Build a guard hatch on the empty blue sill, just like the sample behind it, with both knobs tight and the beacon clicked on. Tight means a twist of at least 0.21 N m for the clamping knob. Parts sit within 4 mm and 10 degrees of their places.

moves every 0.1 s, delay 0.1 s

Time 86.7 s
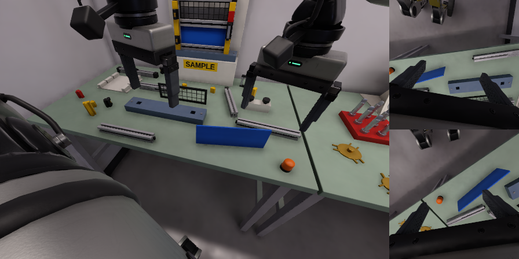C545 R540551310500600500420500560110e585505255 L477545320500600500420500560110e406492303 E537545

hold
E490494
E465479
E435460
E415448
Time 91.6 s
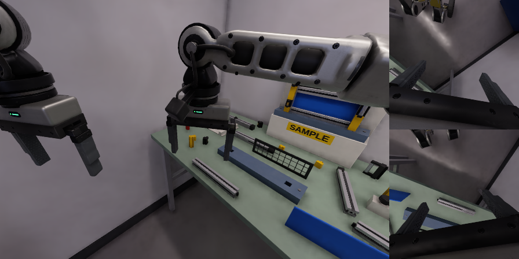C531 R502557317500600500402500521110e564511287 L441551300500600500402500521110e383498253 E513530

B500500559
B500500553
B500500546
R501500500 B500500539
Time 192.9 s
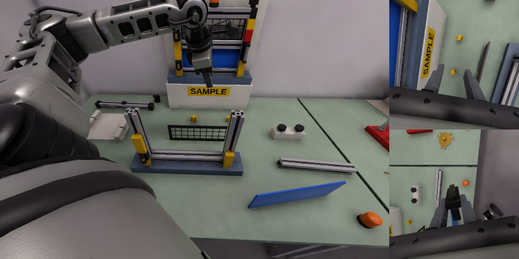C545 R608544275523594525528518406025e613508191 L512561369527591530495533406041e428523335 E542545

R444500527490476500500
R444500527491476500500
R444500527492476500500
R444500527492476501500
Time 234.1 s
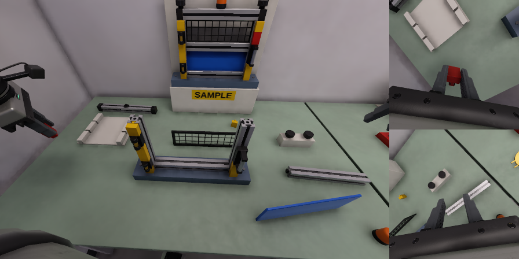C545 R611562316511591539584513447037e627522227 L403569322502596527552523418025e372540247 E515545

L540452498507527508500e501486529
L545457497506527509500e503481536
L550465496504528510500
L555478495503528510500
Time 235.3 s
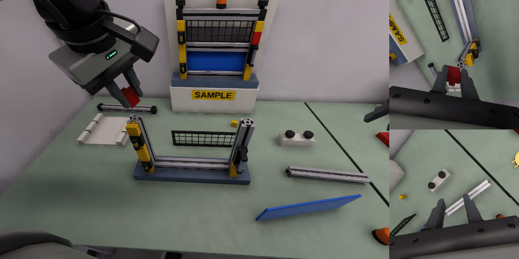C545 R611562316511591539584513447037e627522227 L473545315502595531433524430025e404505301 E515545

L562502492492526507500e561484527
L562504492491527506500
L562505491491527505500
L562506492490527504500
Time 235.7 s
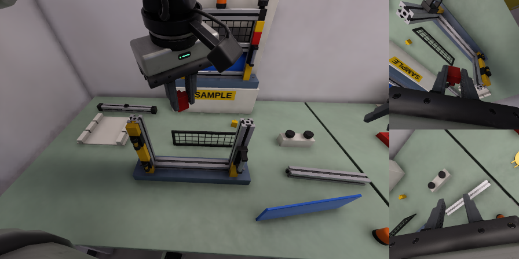C545 R611562316511591539584513447037e627522227 L496546312501598520411510455025e425500309 E515545

L561506492490527504500
L556506493490524502500
L547505494492520501500
L528503497495513500500
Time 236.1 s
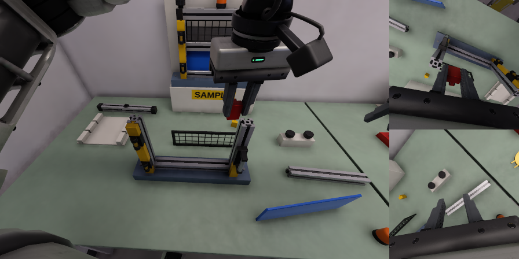C545 R611562316511591540584513447037e627522227 L525549307500600503400500496025e456504314 E515545

L512501500498506499500
L503500502499501499500
hold
hold
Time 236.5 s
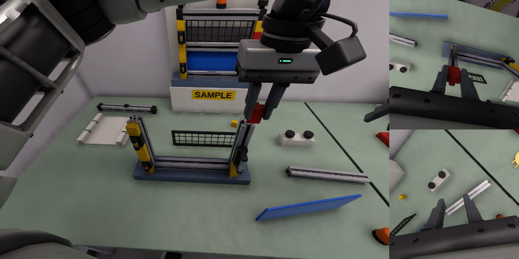C545 R611562316511591540584513447037e627522227 L530549307500600500400500505025e459505314 E515545

hold
L499507500e498499500
L499514500499500500500
L499513500
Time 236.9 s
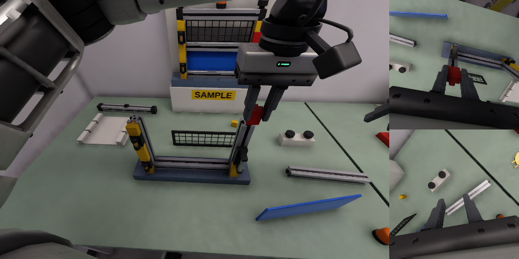C545 R611562316511591540584513447037e627522227 L530552307500600500400500505025e458506314 E515545

L500510500
L500508500
L500507500
L500505500
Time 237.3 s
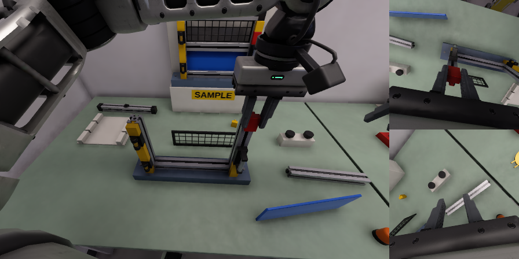C545 R611562316511591540584513447037e627522227 L530556307500600499400500504025e458507315 E515545

L500502500
hold
hold
L500514500
L500528500
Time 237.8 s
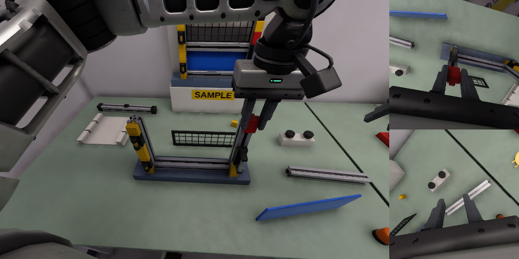C545 R611562316511591540584513447037e627522227 L530556307500600499400500504025e458508315 E515545

L500532500
L500528500
L500522500
L500515500
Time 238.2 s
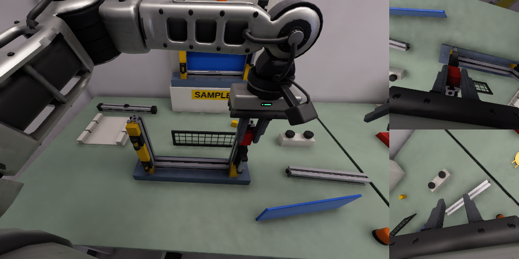C545 R611562316511591540584513447037e627522227 L530570307500600499400500505025e458515317 E515545

hold
L499502500
hold
L500501500
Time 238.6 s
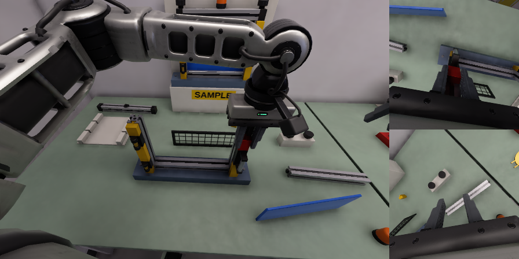C545 R611562316511591540584513447037e627522227 L530572307500600499400500504025e458516317 E515545

R500500500500500500511 L500501500500500500512
hold
hold
hold
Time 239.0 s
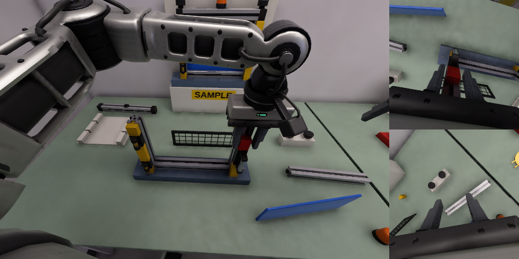C545 R611562316511591540584513447048e627522227 L530573307500600499400500505037e458516317 E515545

R498501502 L500497499
R488508509500499499500 L499487495
R475516518499498499500 L496475489501499500500
R465521526499497498500 L487468479502495499500
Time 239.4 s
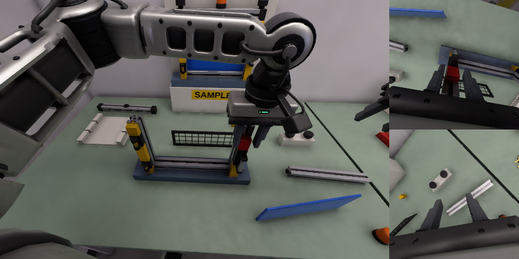C545 R605565320511591539585512448048e626522232 L529567305500600500400500504037e457513316 E515545

R460524530499497498500 L475466472504490499500
R457526532500496498500 L462470475506486498500
R457526532500496498500e480500545 L452476484506484498500e456477493
R458526532500496498500 L445485499505484498500e445486492
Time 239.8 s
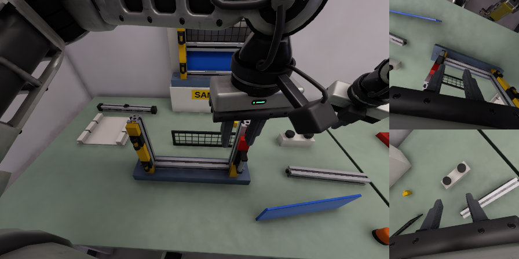C545 R590575332511591539587509452048e622523246 L517556295503600507401503489037e450505315 E515545

R458525532500496497500 L443492512505484497500e438497490
R458526532499496497500 L442498520505485497500
R457526532500496498500 L442499523505486497500
R457526531500496498500 L443500523504486497500
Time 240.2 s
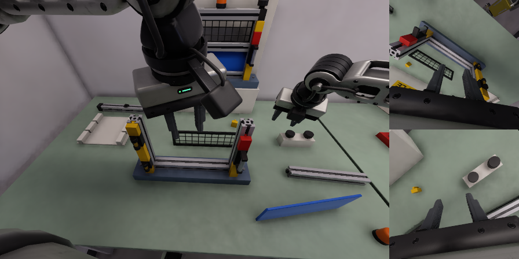C545 R571586346513592538590505457048e610524266 L493552300505599516406510467037e424503310 E515545

R458525531500497498500 L443500523504486497500
R458525532500497498500 L443501524505487496500e441523462
R459525532500496498500 L443501524505487496500e447525457
R464522528500496498500 L444503524505487496500e454527454
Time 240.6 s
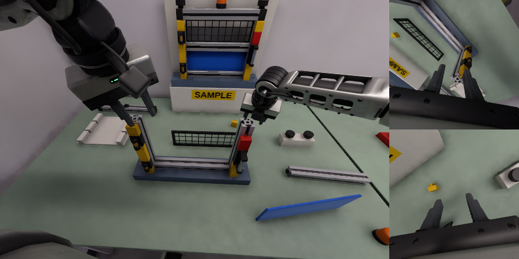C545 R551599361514591538593502463048e586533284 L465552312507597525417520448037e391515292 E515545

R470519523500497498500 L446507525505486495500
R482511514 L449514527505486495500
R493505506 L452522529504486495500
R500501503 L458530529504486495500
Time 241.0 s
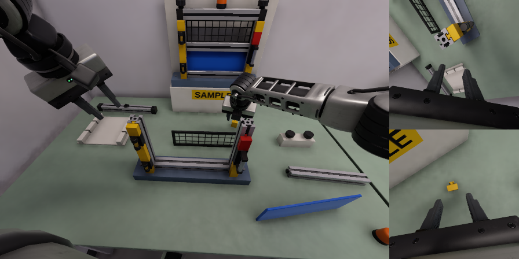C545 R542604367515591538594500465048e574537288 L445557322509594532429529435037e379525277 E515545

L463535529505487494500
L467534527505489494500
L473529523504491495500
L484518515502494497500
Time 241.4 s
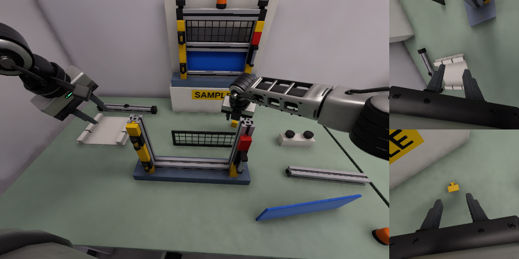C545 R542605368514591538594500465048e573538288 L428572334511591540446539426037e373532260 E515545

L494508507501497499500
hold
hold
hold
hold
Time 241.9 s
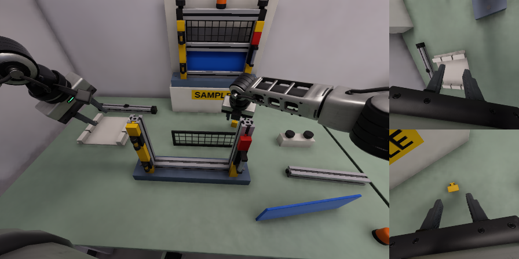C545 R542605368514591538594500465048e573538288 L427574336510591541448540424037e373532260 E515545

R502511505
R504523510499500500500 L500500500
R504528510
R503524509
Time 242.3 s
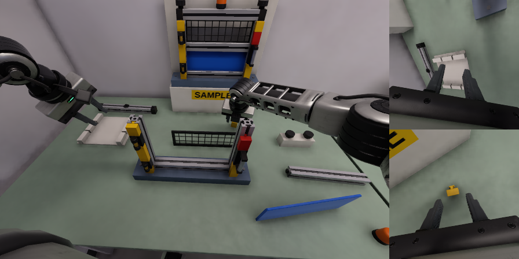C545 R543611370514592537594500465048e570541289 L427574336510591541448540424037e373532260 E515545

R502516507 L500500500
R501508504
hold
hold
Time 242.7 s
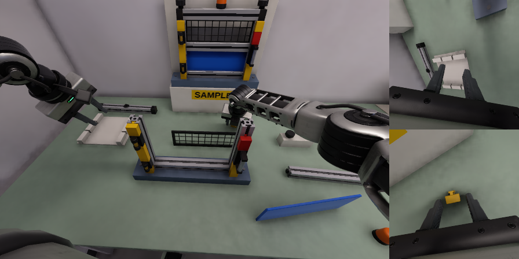C545 R544617373514592538594500465048e565546289 L427574336510591541448540424037e373532260 E515545

R500500500
hold
R500500500500500500460
R500500500500500500460
R500500500500500500464
hold
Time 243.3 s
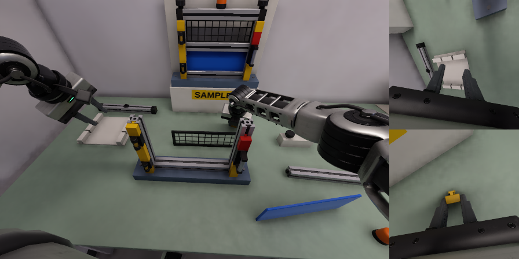C545 R544617373514592538594500465025e565546289 L427574336511591541448540424037e373532260 E515545

R500498500
R500486499
R499473497500499500500
R497461488499498500500
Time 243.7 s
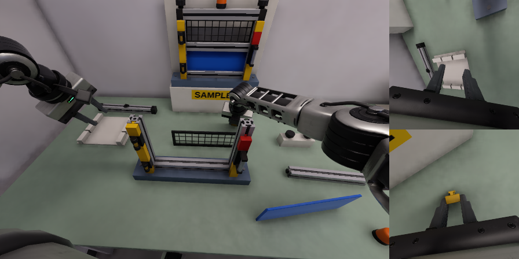C545 R543611372514591538594500466025e568543289 L427574336511591541448540424037e373532260 E515545

R496455478499497500500
R495452472499495500500
R493452469499495501500
R493451468499495501500
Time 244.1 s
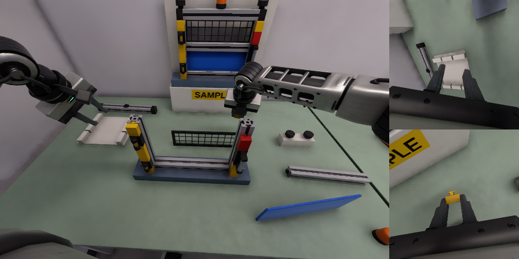C545 R541591361511592538596500472025e581530286 L427574336511591541448540425037e373532260 E515545

R493451469499495500500e521469488
R493451469499495500500e516468488
R493452469499495500500
R493452468499495500500
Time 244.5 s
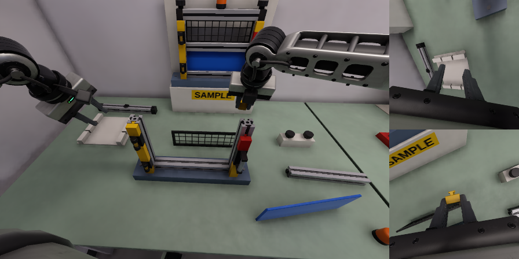C545 R539572349509592539598500478025e588520282 L427574336511591541448540424037e373532260 E515545

R492453466500495500500
R491459461500494500500
R490467455499494500500
R489479450499494500500
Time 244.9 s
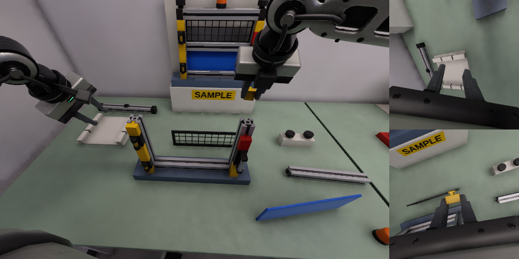C545 R535552331505592540599500487025e595507274 L427574336511591541448540424037e373532260 E515545

R489490447499494500500
R490498451500495500500
R491503459500496500500e506493492
R494504474
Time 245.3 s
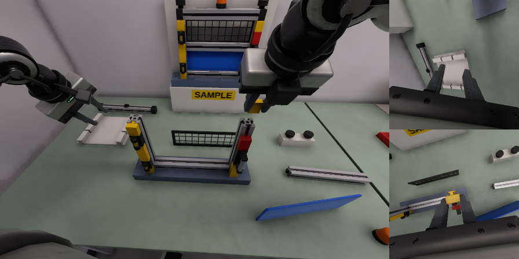C545 R531550312503591541600499494025e599505270 L427574336511591541448540425037e373532260 E515545

R497502488
hold
hold
hold
R499507499
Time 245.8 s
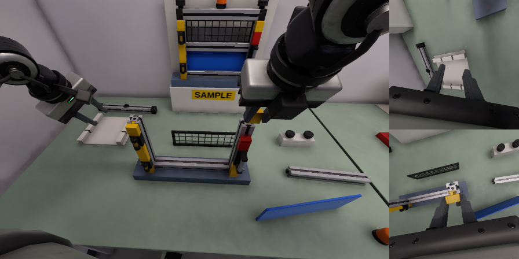C545 R530551307502592540600499495025e599503269 L427574336511591541448540424037e373532260 E515545

R499514499500500501500
R499514500
R500510500
R500508500
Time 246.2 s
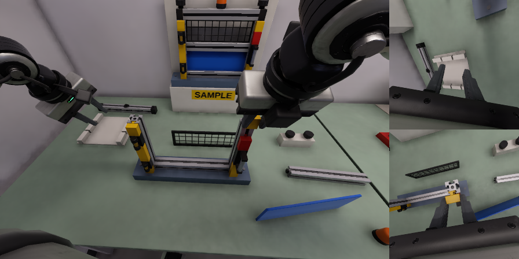C545 R530555307502592540600500495025e599506270 L427574336510591541448540424037e373532260 E515545

R500507500
R500505500
hold
hold
